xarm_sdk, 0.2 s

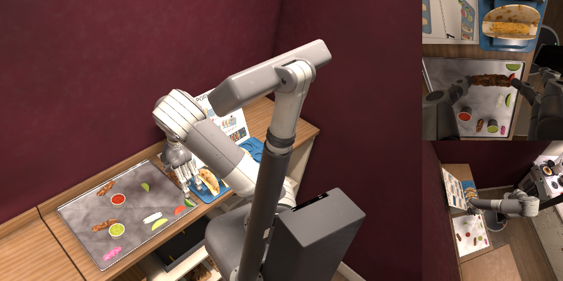R 495 105 990, -1 0 -100, -97 -23 1, 82, tips 0 -55 176, 30 104 172, 0 51 178, -30 103 172. Base. Camera -422 524 2083, 63 -39 -67, -48 -87 5
arm.set_servo_cartesian([494.6, 104.5, 989.7, 179.4, -0.1, -76.5])
arm.set_gripper_position(459)
arm.move_thumb(0.0, -54.9, 175.8)
arm.move_index(30.3, 103.6, 172.0)
arm.move_middle(0.0, 50.6, 178.0)
arm.move_ring(-30.3, 103.3, 171.7)
base.move(0.0, 0.0, 0.0)

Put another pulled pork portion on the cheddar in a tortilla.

arm.set_servo_cartesian([500.4, 45.2, 989.6, 179.2, -0.1, -76.6])
arm.set_gripper_position(374)
arm.move_thumb(0.0, -49.2, 175.8)
arm.move_index(30.3, 103.7, 172.0)
arm.move_middle(0.0, 43.6, 178.1)
arm.move_ring(-30.3, 103.8, 171.4)
base.move(0.2, 0.0, 0.0)
